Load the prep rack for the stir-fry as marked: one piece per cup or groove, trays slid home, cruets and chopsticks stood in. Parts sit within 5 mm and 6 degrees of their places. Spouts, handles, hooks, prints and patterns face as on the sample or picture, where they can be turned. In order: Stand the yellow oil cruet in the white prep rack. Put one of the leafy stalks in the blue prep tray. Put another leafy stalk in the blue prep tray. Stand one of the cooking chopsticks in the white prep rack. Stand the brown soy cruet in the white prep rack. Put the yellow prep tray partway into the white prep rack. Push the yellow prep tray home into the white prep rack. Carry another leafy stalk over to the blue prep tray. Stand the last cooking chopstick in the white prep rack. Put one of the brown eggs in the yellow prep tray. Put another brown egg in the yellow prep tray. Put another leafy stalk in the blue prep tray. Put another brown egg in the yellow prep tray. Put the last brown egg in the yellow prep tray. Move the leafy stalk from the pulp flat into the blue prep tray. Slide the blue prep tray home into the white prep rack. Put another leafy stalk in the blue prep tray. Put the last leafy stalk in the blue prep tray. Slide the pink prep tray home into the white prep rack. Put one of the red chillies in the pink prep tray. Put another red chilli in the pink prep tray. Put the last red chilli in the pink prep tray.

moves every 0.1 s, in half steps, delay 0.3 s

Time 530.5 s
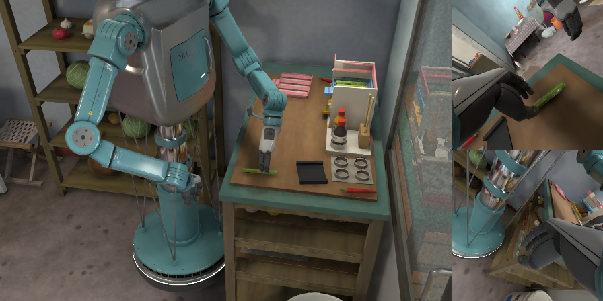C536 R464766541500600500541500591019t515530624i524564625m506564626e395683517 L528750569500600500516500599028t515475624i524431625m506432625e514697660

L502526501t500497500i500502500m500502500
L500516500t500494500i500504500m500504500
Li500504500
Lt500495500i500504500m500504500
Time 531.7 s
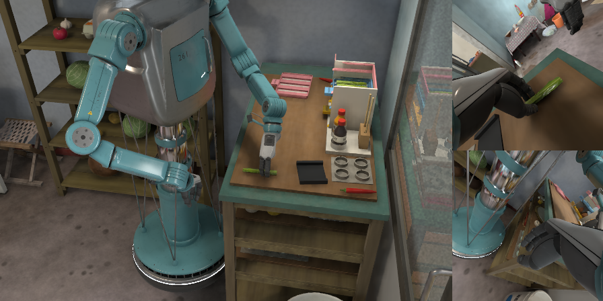C536 R464766541500600500541500591019t515530624i524564625m506564626e395683517 L528757569499600500515500599016t515469625i524438626m506437625e512697659

hold
Lm500504498
hold
hold
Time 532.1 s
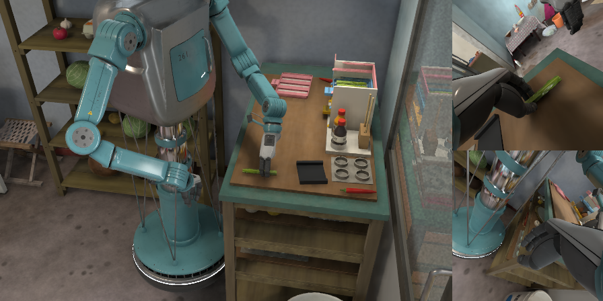C536 R464766541500600500541500591019t515530624i524564625m506564626e395683517 L528757569499600500515500599013t515466624i524437625m506438625e512697659

L501476504500494500500
L505452512500484500500
L518442534500466500500
L530440556500450500500
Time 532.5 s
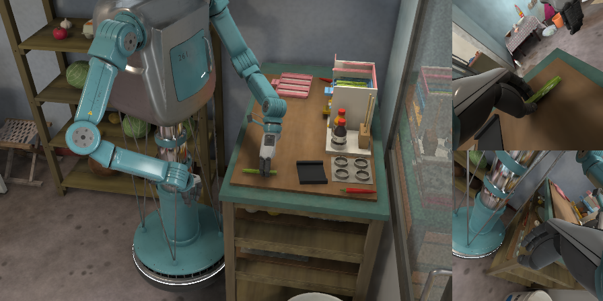C536 R464766541500600500541500591019t515530624i524564625m506564626e395683517 L528756569499600500514500599013t515466624i524438625m506438625e512697659

L538442568500442500500
L538446574502442501500
L539452577502440501500e465512546
L541456577500440500500e462512540
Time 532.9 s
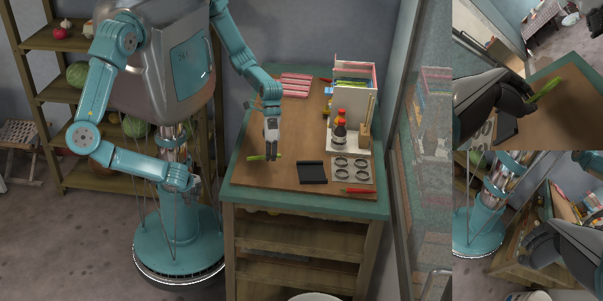C536 R464766541500600500541500591019t515530624i524564625m506564626e395683517 L532743578500600499485501599013t515466624i524438625m506438625e511699669

L543460580500440500500e466508532
L545464580502440501500
L545468580502440501500
L547472579502442499500
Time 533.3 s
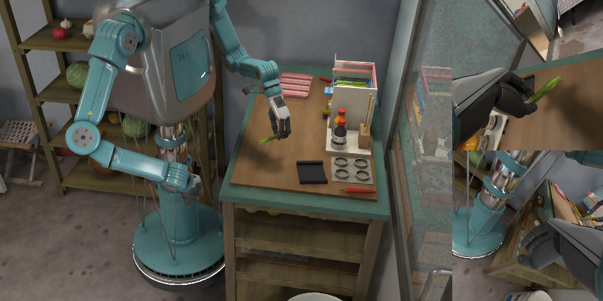C536 R464766541500600500541500591019t515530624i524564625m506564626e395683517 L541733594500600499444501583013t515466624i524438625m506438625e504702680

L549476580502442499500
L549480580502440501500
L551484580502440501500
L553488579502440501500
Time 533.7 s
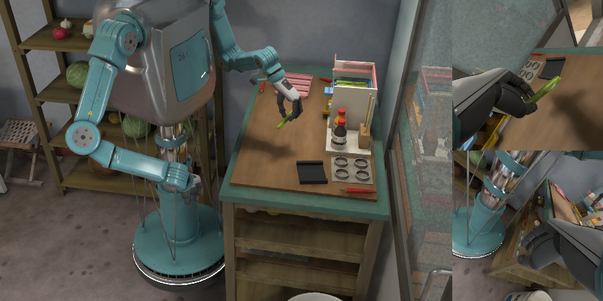C536 R464766541500600500541500591019t515530624i524564625m506564626e395683517 L551726612500600499414501551013t515466624i524438625m506438625e498703685

L555492579502440501500t500494499
L558496578500440500500
L558500578500442500500
L558500576502442501500
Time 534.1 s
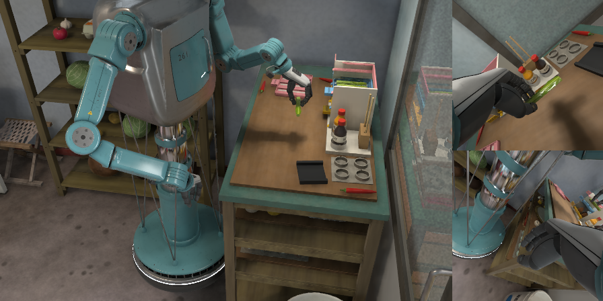C536 R464766541500600500541500591019t515530624i524564625m506564626e395683517 L562722630500600500400500507013t515466624i524438625m506438625e496703684

L561500572502442501500e534492480
L560500568502444501500e541488480
L560500562502446499500e546486475
L562498554501446498500
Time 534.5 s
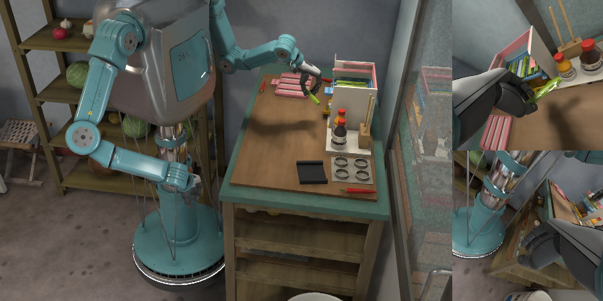C536 R464766541500600500541500591019t515530624i524564625m506564626e395683517 L575722647500600500407500464014t515467624i524438625m506438625e499703680

L570494546500444500500
L579492536500442500500
L584500519502442501500
L583508506502444499500
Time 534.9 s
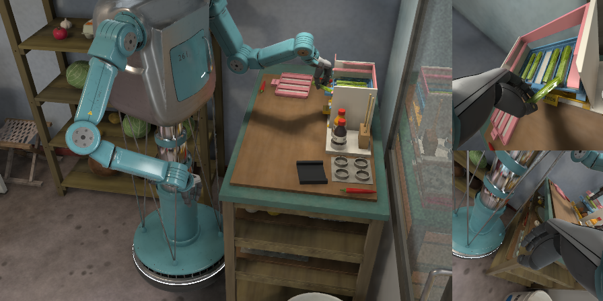C536 R464766541500600500541500591019t515530624i524564625m506564626e395683517 L589721660500600500430500429014t515467624i524438625m506438625e509700675

L574512495501452498500
L560518491501462498500
L540522490501474498500
L521524493501486498500
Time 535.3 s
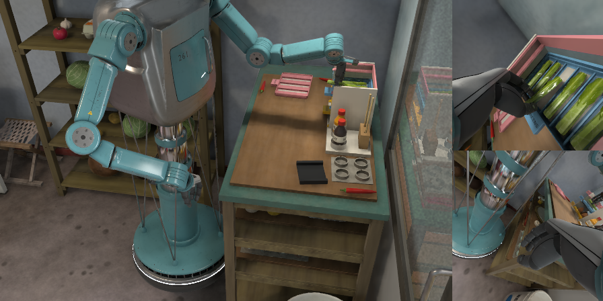C536 R464766541500600500541500591019t515530624i524564625m506564626e395683517 L606722663499600500466500406014t515467624i524438625m506438625e527688663

L509516496
hold
L500500500500500500500
hold
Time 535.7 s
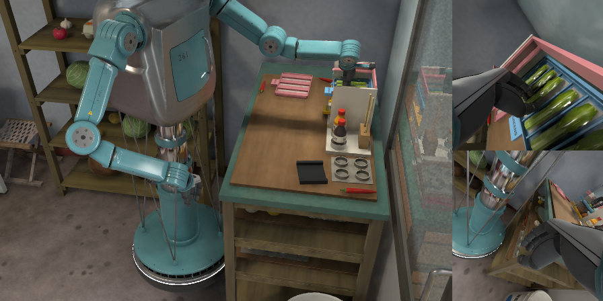C536 R464766541500600500541500591019t515530624i524564625m506564626e395683517 L614727662500600501483501402014t515467624i524438625m506438625e538674656

hold
Lt500494498m500502499
Lt500498500i500501500m500501500
Lt500501500i500499500m500499500
Li500499500m500499500
Lt500502500i500498500m500498500
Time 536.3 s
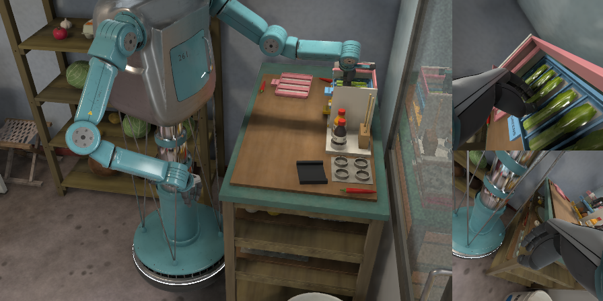C536 R464766541500600500541500591019t515530624i524564625m506564626e395683517 L614727662500600501483501401014t515467624i524438625m506438625e539674655

Lt500502500i500497500m500497500
Lt500503500i500497500
Lt500503500i500499500
hold
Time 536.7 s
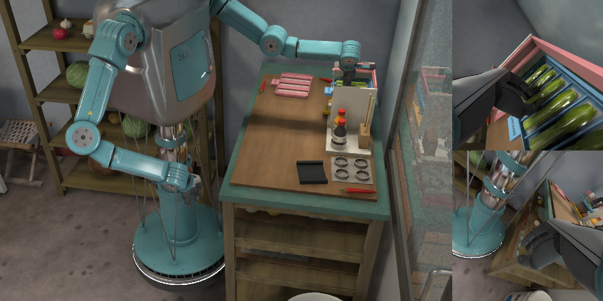C536 R464766541500600500541500591019t515530624i524564625m506564626e395683517 L614727662500600501483501402018t515469625i524436626m506436625e539674655

hold
L500498500
L503480497500506500500
L505456495500514500500t500501500i500498500m500499500
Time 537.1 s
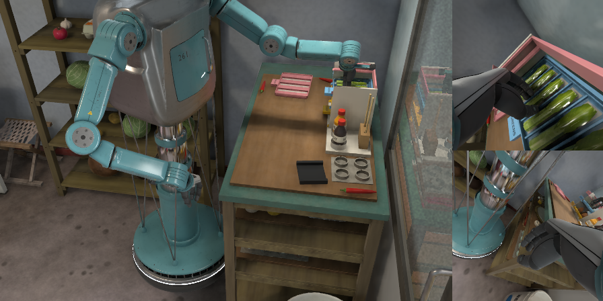C536 R464766541500600500541500591019t515530624i524564625m506564626e395683517 L614727662500600501483501402023t515472625i524435626m506434625e539674655

L506432500500532500500t500507500i500493500m500493500
L508414510500550500500t500512500i500487500m500488500
L505412528500558500500t500517500i500484500m500484500
L504416547500558500500i500487500m500487501e491520570
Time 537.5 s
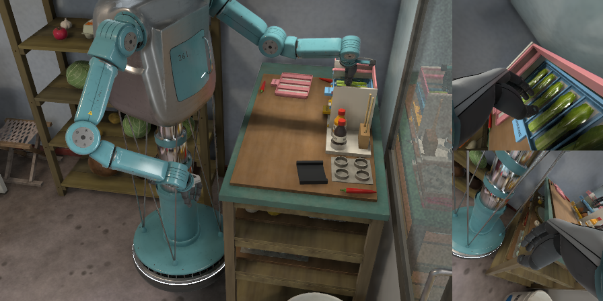C536 R464766541500600500541500591019t515530624i524564625m506564626e395683517 L615720661500600500475500403024t515473625i524434626m506434625e538675656

L501422566498558499500m500492500
L499426581500560500500m500497500
L493436587500560500500
L486448591499560502500
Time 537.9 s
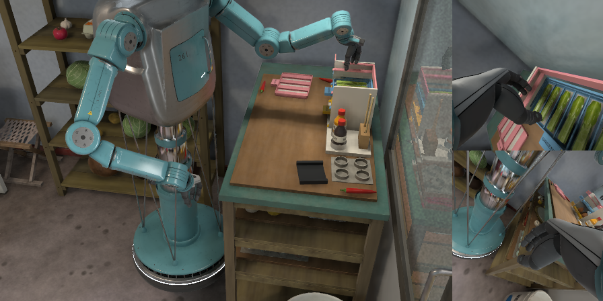C536 R464766541500600500541500591019t515530624i524564625m506564626e395683517 L616702669501600500437501422057t515489625i524417626m507417626e535681667

L476460595499560502500
L470468595500560500500
L463478598500558500500
L459488599500558500500
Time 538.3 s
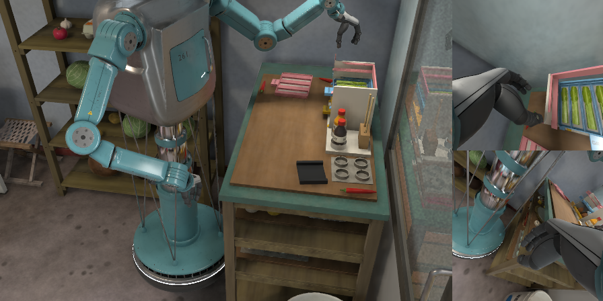C536 R464766541500600500541500591019t515530624i524564625m506564626e395683517 L613689688500600500409500458060t515491625i524416626m507415625e533681686

L454502595500560500500
L447512589500560500500
L444524576500560500500
L442536563500560500500
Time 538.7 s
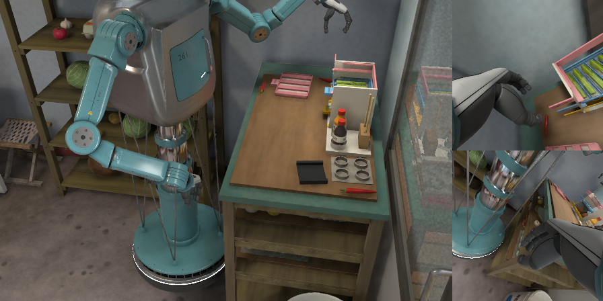C536 R464766541500600500541500591019t515530624i524564625m506564626e395683517 L605685709501600500400501501060t515491625i524416626m507415625e525680704

L439550550500560500500
L437558541502560501500
L434568530502560501500
L432574523501558502500e457500530
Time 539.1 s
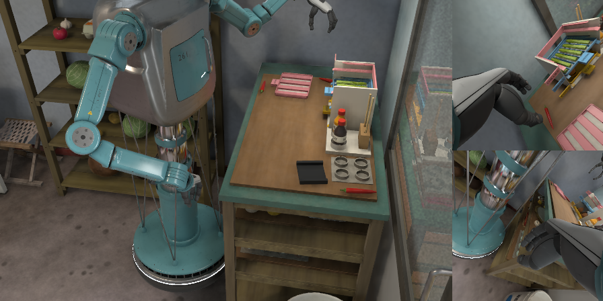C536 R464766541500600500541500591019t515530624i524564625m506564626e395683517 L593691725501600499410501544060t515491625i524416626m507415625e517679715

L432582515501558502500e449494536
L431586510500560500500e455494529
L430590506500560500500e462492525
L431592504502560501500e471496517
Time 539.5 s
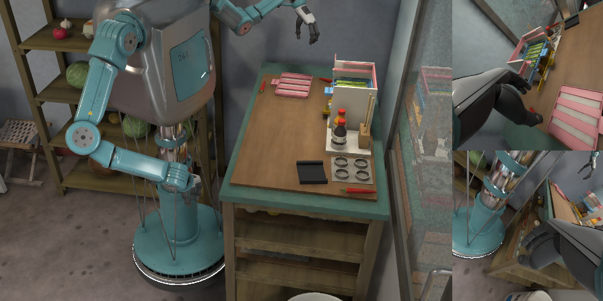C536 R464766541500600500541500591019t515530624i524564625m506564626e395683517 L578706731500600499438501579060t515491625i524416626m507415625e508680721

L433592503502558501500
L435594501500558500500
L440594498500558500500
L445592498500554500500
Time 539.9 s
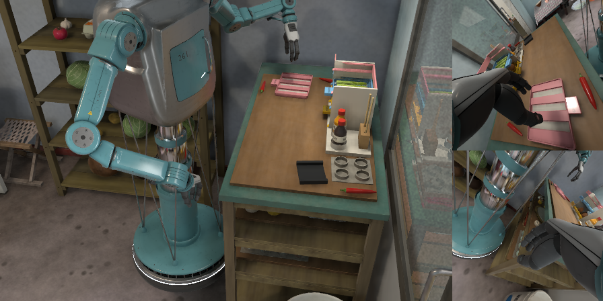C536 R464766541500600500541500591019t515530624i524564625m506564626e395683517 L563726733500600500478500598060t515491625i524416626m507415625e499678727

L464574496500540500500
L483552495500524500500
L494528498
L500510500502504499500
